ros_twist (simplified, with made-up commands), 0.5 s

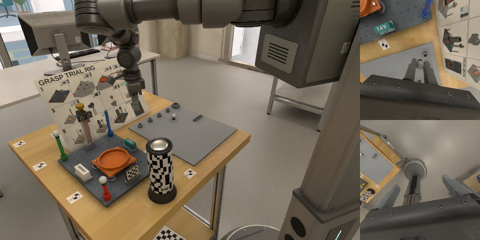R 330 -201 489, 0 0 -100, 0 -100 0, 110. L 457 484 130, 0 -1 -100, 100 -2 0, 20. Base. Camera -428 604 601, 80 -28 -53, -34 -94 -1

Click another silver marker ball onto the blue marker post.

right_twist: {linear: {x: 0.000, y: 0.000, z: 0.000}, angular: {x: 0.00, y: 0.00, z: 0.00}}
right_gripper: {position: 0.110}
left_twist: {linear: {x: -0.013, y: 0.190, z: 0.090}, angular: {x: 0.00, y: 0.00, z: 0.00}}
left_gripper: {position: 0.000}
cmd_vel: {linear: {x: 0.000, y: 0.000}, angular: {z: 0.000}}
